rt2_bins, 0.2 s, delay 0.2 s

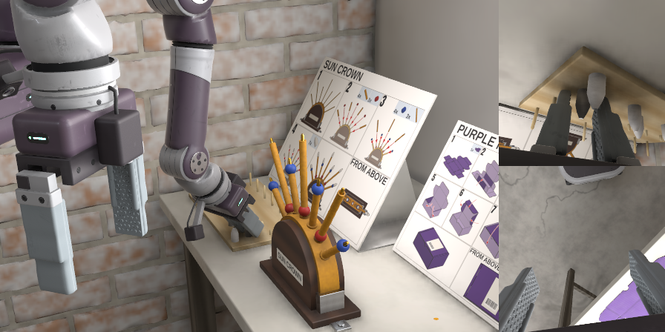R 334 -104 1074, 0 0 -100, 0 100 0, 94. L 189 536 788, 22 60 -77, -94 34 0, 25. Base. Camera 653 -516 1317, -37 86 -34, 92 38 -5

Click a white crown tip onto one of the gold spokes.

0 128 128 128 128 128 128 0 128 128 128 128 128 128 236 128 128 128
